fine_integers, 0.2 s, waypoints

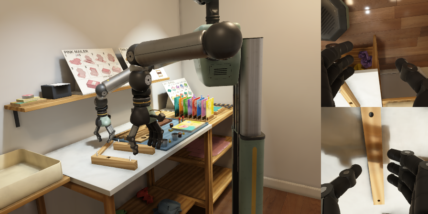R 679 -200 54, 0 0 -100, -99 16 0, 40, tips 0 -30 145, 23 28 146, 0 28 147, -23 28 147. L 375 434 236, 0 0 -100, 70 71 0, 66, tips 0 43 145, 23 -41 147, 0 -41 147, -23 -41 147. Base. Camera 291 1284 560, 3 -98 -21, -100 -1 -6
67887,-20027,5365,20357,-23916,65,3981,0,-2957,14506,2303,2811,14638,0,2793,14681,-2303,2777,14656,37540,43405,23632,11936,29055,-25,6566,0,4261,14471,2303,-4079,14660,0,-4075,14665,-2303,-4068,14677,0,0,0

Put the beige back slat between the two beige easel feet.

67780,-20080,5338,20345,-23924,73,4004,0,-2956,14512,2303,2823,14631,0,2862,14605,-2303,2789,14650,37527,43420,23632,11934,29056,-26,6593,0,4296,14471,2303,-4112,14663,0,-4109,14667,-2303,-4102,14679,4,2,-1
